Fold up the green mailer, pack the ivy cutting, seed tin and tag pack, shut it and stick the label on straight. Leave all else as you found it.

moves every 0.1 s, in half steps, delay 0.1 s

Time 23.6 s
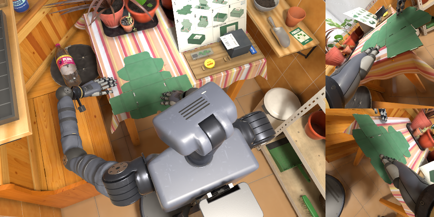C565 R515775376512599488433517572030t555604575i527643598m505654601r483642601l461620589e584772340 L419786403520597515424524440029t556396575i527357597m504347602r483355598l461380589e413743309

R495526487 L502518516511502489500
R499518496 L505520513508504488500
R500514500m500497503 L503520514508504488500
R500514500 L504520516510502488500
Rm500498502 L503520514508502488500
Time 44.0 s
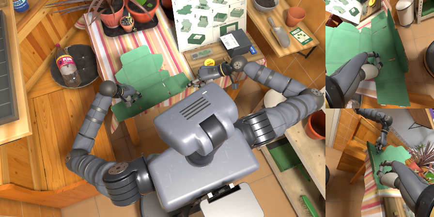C565 R543761404473596500404473501000t533578595i529610622m505541564r491537559l478537555e642716360 L457776388489599488434484427000t533422594i529390621m506460564r490462559l478463555e414745308

Re482560481
Re478564481 Li500515505
Re479552484
hold
Li501514504
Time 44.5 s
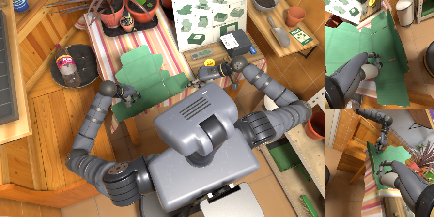C565 R543761403473596500404473501000t533578595i529610622m505541564r491537559l478537555e638731355 L457775388489599488434484427000t533422594i529391622m506460564r490462559l478463555e414745308

hold
Li501513503
hold
R495506526501500497500
R489514562500498494500 Li501514503
R485518585499494492500
R482520590501494491500
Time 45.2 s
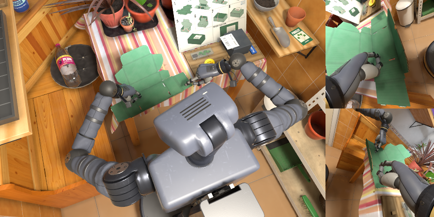C565 R542763409476597500403476500000t533578595i529610622m505541564r491537559l478537555e633734359 L457776388488599488434483427000t533422594i529390621m506460564r490462559l478463555e414745308

R481520586501496491500
R478522583502496493500
R469526576500498496500 L498510494i500514504
R454534566501500497500 L500498500
R455538551 L497494510
